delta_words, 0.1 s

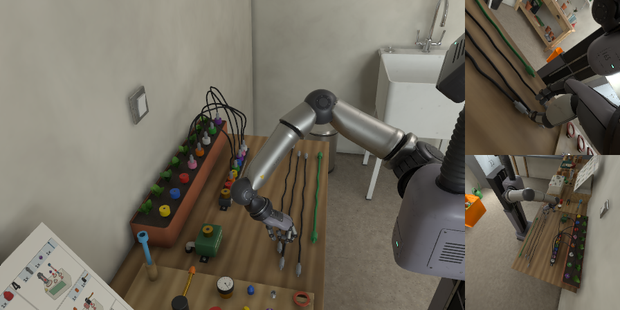R 99 751 696, 0 100 2, 99 0 -13, 22, tips 13 22 104, 20 56 105, 5 56 105, -8 34 55. Base. Camera 808, -3 56 83, 100 5 0

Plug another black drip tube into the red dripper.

R down 23 away 14 tipnear 2 ccw 1 close 1t500500500i500501500m500500500r500500500
